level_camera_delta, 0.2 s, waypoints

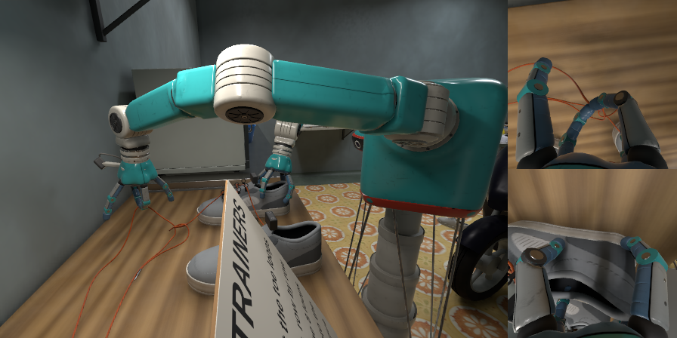R 46 310 698, -26 92 -31, 81 3 -59, 92, tips 0 -57 123, 59 0 123, 0 48 123, -54 0 123. L -286 266 552, -11 99 9, -65 -14 75, 0, tips 0 4 112, 76 0 122, 0 -5 112, -75 0 122. Base. Camera 364, -1 30 95, 100 3 0

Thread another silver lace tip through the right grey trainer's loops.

R500501500499500499485t500536495i453487492m496466492r548488486 L500466485506487505500t500482481i500500500m500526472r500500500 B500500500
